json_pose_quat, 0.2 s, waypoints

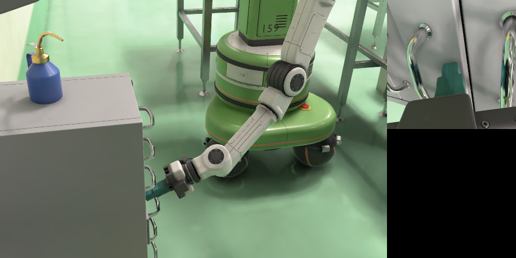R 550 -575 297, 1 -91 -42, 0 -42 91, 0. Camera 1586 -705 1142, -83 21 -51, 23 97 2
{"arm": {"position": [0.550, -0.575, 0.297], "rotation": [0.539, 0.842, 0.003, 0.002], "gripper": 0.000}}

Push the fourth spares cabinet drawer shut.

{"arm": {"position": [0.550, -0.588, 0.296]}}
